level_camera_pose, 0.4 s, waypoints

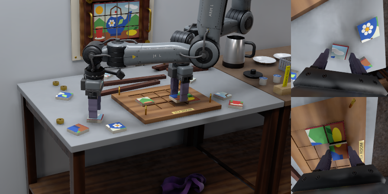R 148 659 1691, 0 100 0, 49 0 -87, 52. L -153 671 1551, 0 100 0, -7 0 -100, 64. Base. Camera 707, 1 37 93, 100 -3 0
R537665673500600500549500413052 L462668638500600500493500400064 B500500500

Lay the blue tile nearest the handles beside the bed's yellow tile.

R537668673500600500549500413064 L462672638500600500494500400024
